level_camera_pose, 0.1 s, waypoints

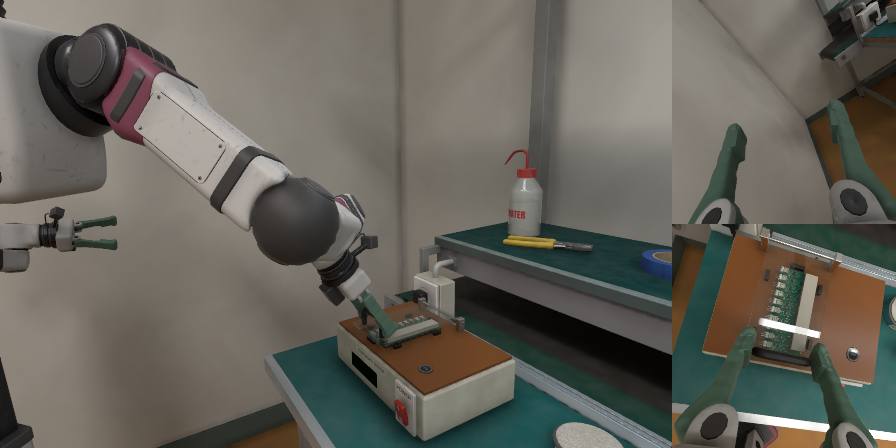R 55 328 671, 48 84 24, 44 0 -90, 68. L -621 225 1050, 88 11 47, 39 40 -83, 100. Camera 458, -1 22 98, 100 5 0
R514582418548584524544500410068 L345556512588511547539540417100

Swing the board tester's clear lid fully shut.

R513582418547585524545500411084
